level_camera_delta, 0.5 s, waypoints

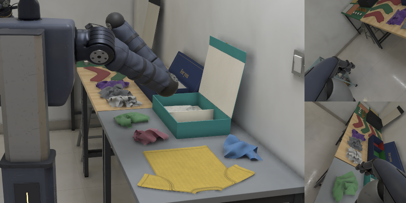R -159 460 1905, 0 100 0, -7 0 100, 96, tips 15 -12 123, 21 106 124, 4 106 125, -13 107 122, -28 104 102. L -609 402 2064, 0 100 0, 7 0 -100, 96, tips 15 12 123, 21 -106 124, 4 -106 125, -13 -107 122, -28 -104 102. Base. Camera 1556, 1 31 95, 100 -2 0

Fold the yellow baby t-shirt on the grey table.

R501501501500500500500 L502501502500500500500 B505500422
